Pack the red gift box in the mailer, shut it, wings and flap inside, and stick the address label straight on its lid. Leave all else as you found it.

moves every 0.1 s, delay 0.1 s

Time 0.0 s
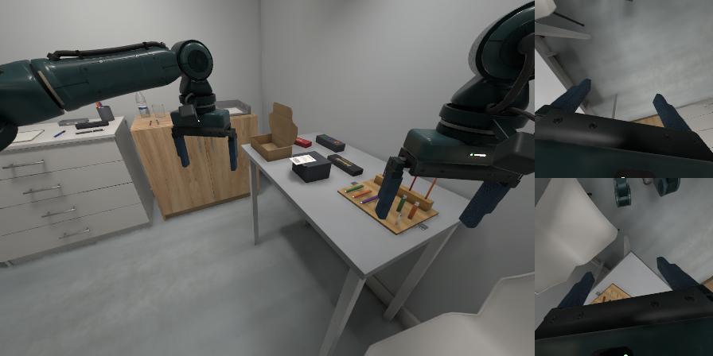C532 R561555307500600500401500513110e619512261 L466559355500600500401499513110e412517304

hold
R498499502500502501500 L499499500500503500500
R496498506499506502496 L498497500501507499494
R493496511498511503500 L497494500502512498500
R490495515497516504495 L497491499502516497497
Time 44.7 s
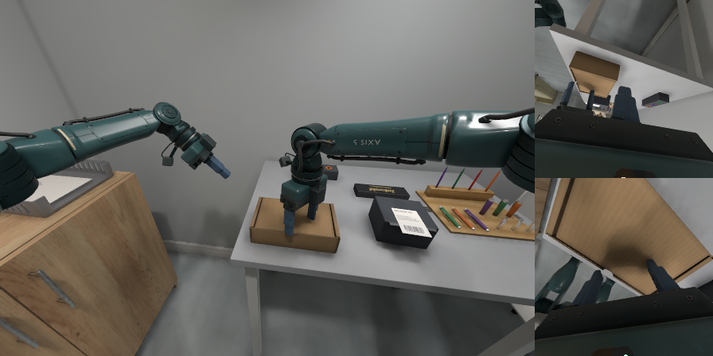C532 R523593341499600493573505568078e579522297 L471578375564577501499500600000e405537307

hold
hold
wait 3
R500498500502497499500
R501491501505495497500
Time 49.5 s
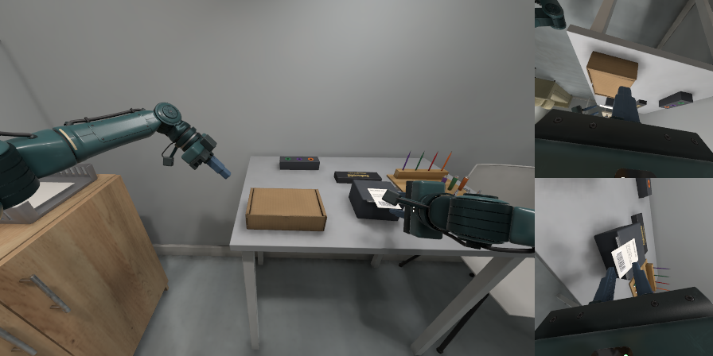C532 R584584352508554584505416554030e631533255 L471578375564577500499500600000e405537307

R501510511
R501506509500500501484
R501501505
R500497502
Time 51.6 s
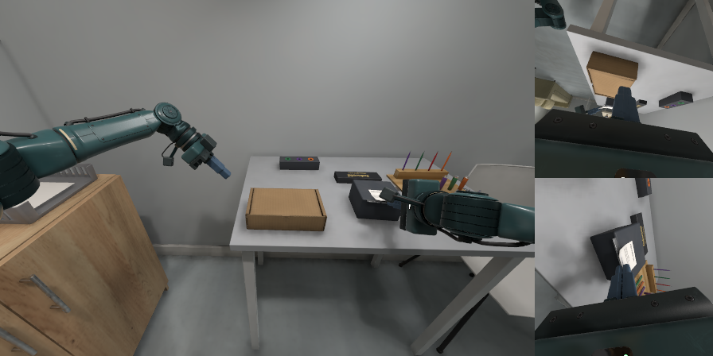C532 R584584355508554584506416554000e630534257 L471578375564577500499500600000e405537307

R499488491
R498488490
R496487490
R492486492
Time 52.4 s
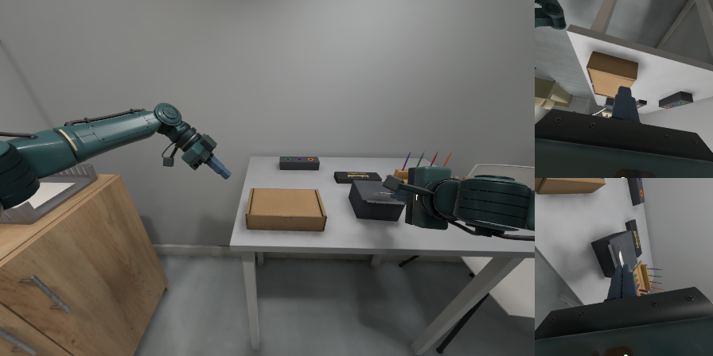C532 R578573349508554584506416554000e630529255 L471578375564577500499500600000e405537307

R464497508500499499500e481486530
R460500510500498500500e476489534
R457501511500497500500e472491535
R457502511e472492533
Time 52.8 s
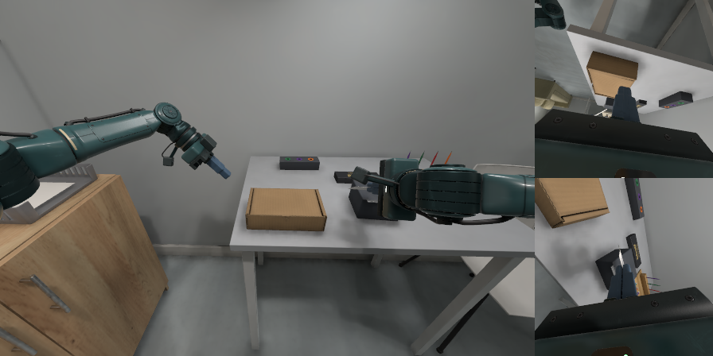C532 R563571352507554584505416554000e621523267 L471578375564577500499500600000e405537307

R457502511500498500500
R457502511500498501500
R458502510500497501500
R460503510
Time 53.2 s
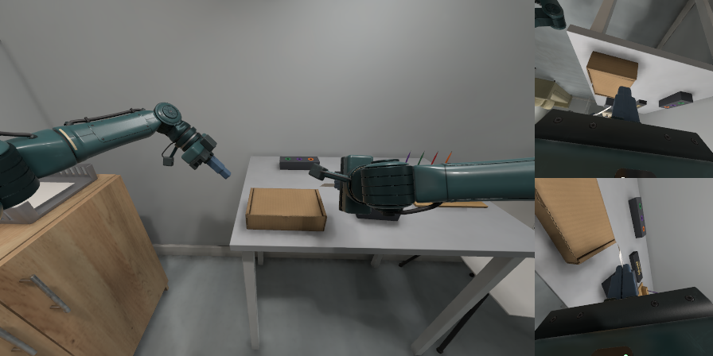C532 R545571356505554584503416554000e608521281 L471578375564577500499500600000e405537307

R461504510500498500500e467498522
R463506510
R465507509500498500500
R468508508
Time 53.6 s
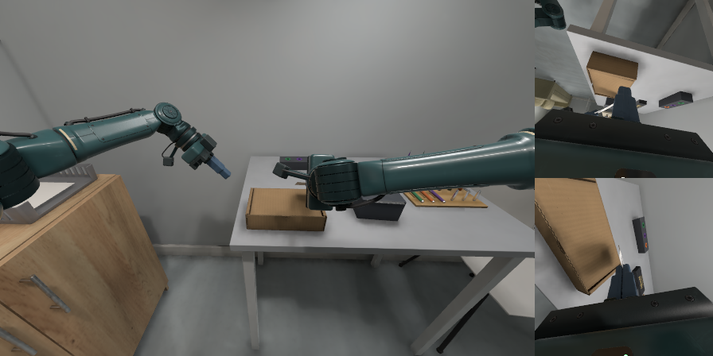C532 R528573361502554584502416554000e594521291 L471578375564577500499500600000e405537307

R473507506
R480505505
R490503503
R497500501
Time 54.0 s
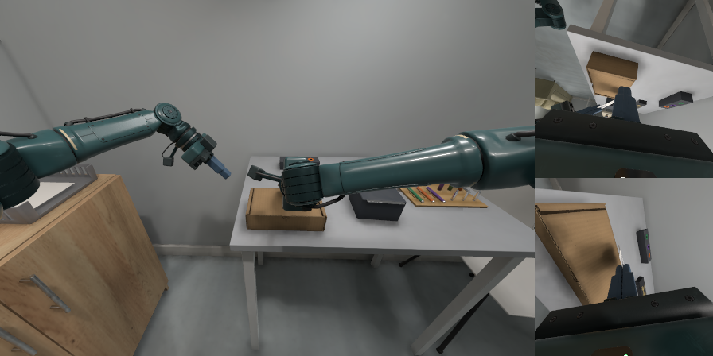C532 R516576364501555584501416555000e584523296 L471578375564577500499500600000e405537307

hold
hold
R500503500 L511503500
R500507500 L523506500
R500512500 L536509500
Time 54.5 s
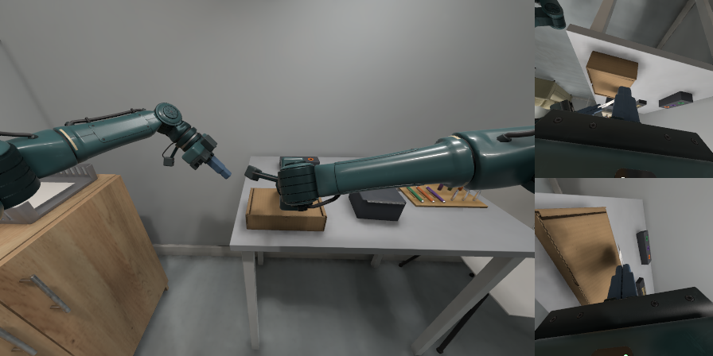C532 R516577364501554584501416554000e583524297 L473578375564577500499500600000e406537307

R500514499500501500500 L543511500500501500500
R500513496 L547512499e527501513
R500512494 L547511500e529499512
R500513493e499503501 L547511500
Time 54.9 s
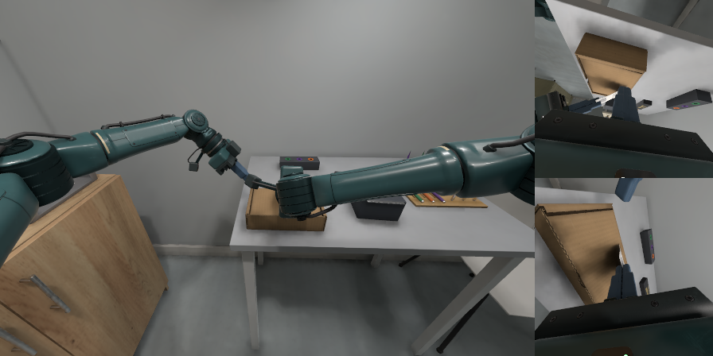C532 R516582363502554584501416554000e582527298 L490583375564577499500500600000e415538312

R500513494 L545512500500501500500
R499513495 L534512500
R499514496 L522512500
R500511497 L511512500
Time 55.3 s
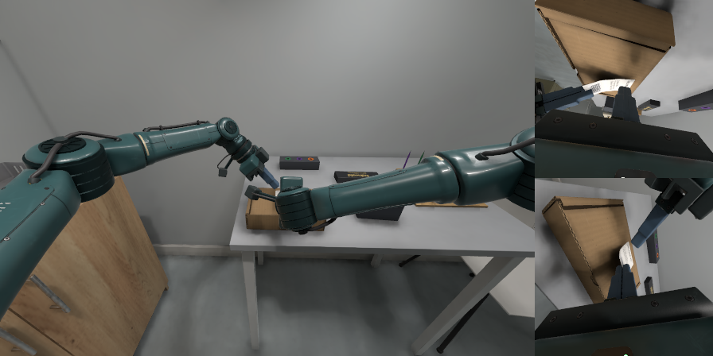C532 R515587361502554584501416554000e581529298 L508587376564577499502500600000e428540317

R500509498 L505512500
L502509500
L501507500
R500500500
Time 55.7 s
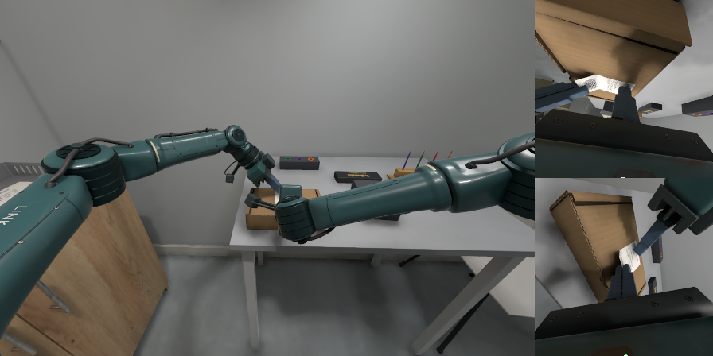C532 R515591360502554584501416554000e581531299 L512592376564577499501500600000e431543317

hold
hold
R500500500499500501512
hold
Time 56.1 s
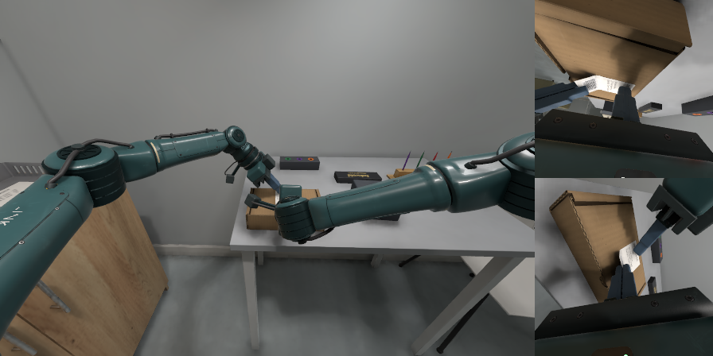C532 R515591360502554584501416554000e581531299 L512592376564577499501500600000e431543318

R500500500500500500500
L500505500
R500501496
R500499492
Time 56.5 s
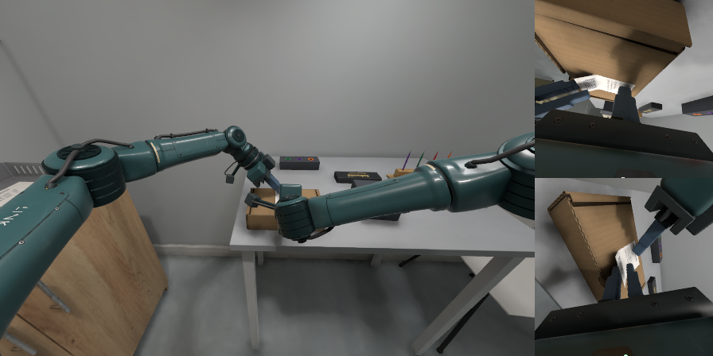C532 R515591360502554584501416554012e581531299 L512592376564577499501500600000e430543318

R501496490497500500500
R502491493495500500497
R504489502491500500488
R505489513486500501500
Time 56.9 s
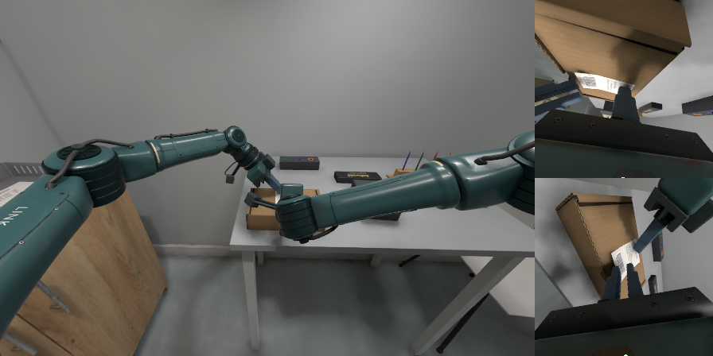C532 R516588357502557582501418557009e582529298 L512592376564576499501500600000e430543318

R506493522487500501500
R504502526491499501500
R502511525
R501515520499500500500
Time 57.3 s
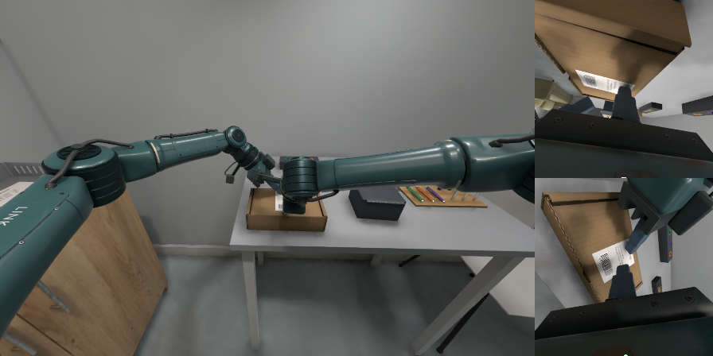C532 R518586365502570571502429570000e583527298 L512592376564576499501500600000e430543318

R501514512
R500512505500500500500
R500508498e500500500
R500504492
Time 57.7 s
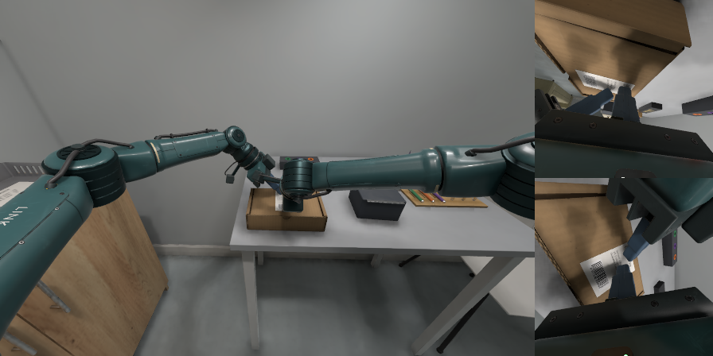C532 R518591370501571571502429571000e581531299 L512592376564576499501500600000e430543318

R500504486
R500504484
R499504484
R499505484
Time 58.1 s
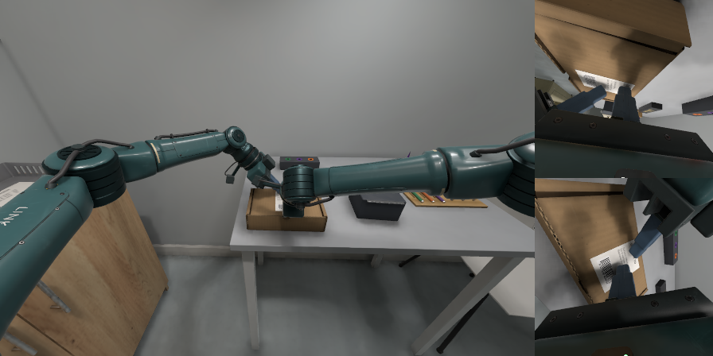C532 R518592366501570571502428570000e582530299 L512592376564576499501500600000e430543318

R499505484
R500505484
R500505487
R500505492
